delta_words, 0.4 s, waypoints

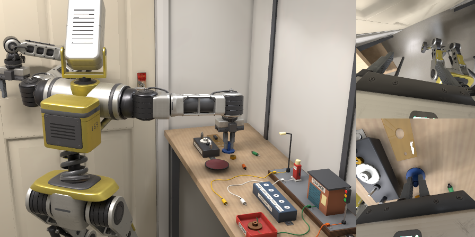R 218 820 1951, 0 100 0, 97 0 26, 15. L -643 601 1932, 0 100 0, 95 0 -32, 110. Base. Camera 846, 0 34 94, 100 -1 0

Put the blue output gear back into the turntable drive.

R left 5 up 34 close 15 B500500500
